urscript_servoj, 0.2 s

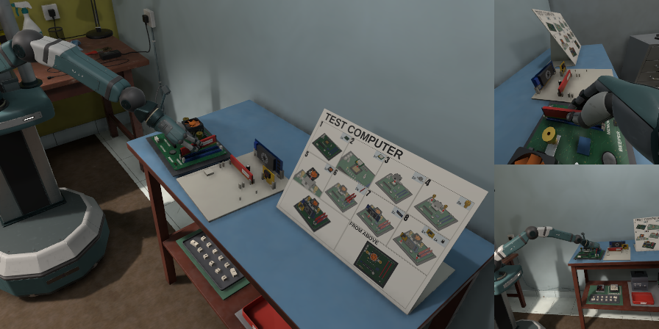R joints -34 57 60 10 63, 719 494 64, 9 71 -70, 98 -20 -7, 3, tips 15 37 124, 21 53 126, 4 56 125. Torso joints 491. Base. Camera 1638 2 735, -64 48 -59, 60 80 0
servoj([-0.5985, 0.9870, 1.0518, 0.1747, 1.1031])
rq_move(248)
set_thumb([0.015, 0.037, 0.124])
set_index([0.021, 0.053, 0.126])
set_middle([0.004, 0.056, 0.125])
set_torso([0.491])
set_base([0.000, 0.000, 0.0000])

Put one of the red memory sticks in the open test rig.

servoj([-0.6000, 0.9937, 1.0459, 0.1738, 1.1038])
rq_move(255)
set_thumb([0.016, 0.048, 0.120])
set_index([0.020, 0.046, 0.123])
set_middle([0.004, 0.052, 0.123])
set_base([0.000, 0.000, -0.0001])
